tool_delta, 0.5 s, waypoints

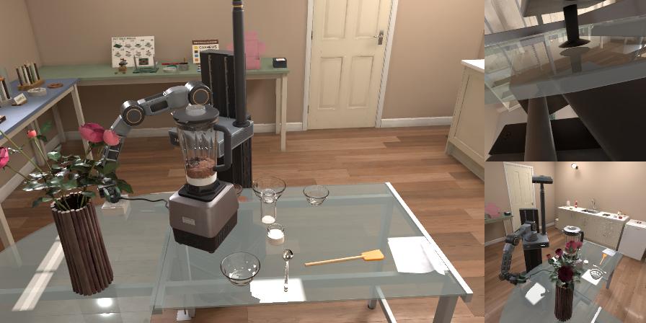R -584 865 1415, 50 4 -87, 87 1 50, 34. Base. Camera 927, -1 45 89, 100 3 0

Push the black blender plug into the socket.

R499500500499502500467 B500500500
